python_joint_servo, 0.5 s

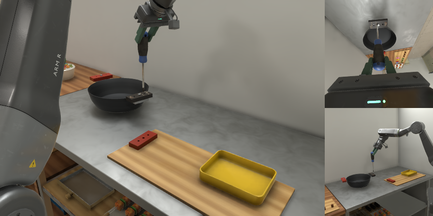R joints -72 40 47 34 74 -63, 208 662 1157, -41 47 -78, -75 -66 0, 33. Torso joints 458. Base. Camera 295 -232 1312, -2 91 -41, 100 3 1
arm.servo_j([-1.253, 0.699, 0.816, 0.590, 1.296, -1.105])
arm.gripper.move(0.033)
torso.move(0.458)
base.move(0.000, 0.000, 0.000)

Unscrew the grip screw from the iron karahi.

arm.servo_j([-1.281, 0.714, 0.837, 0.590, 1.250, -1.102])
arm.gripper.move(0.029)
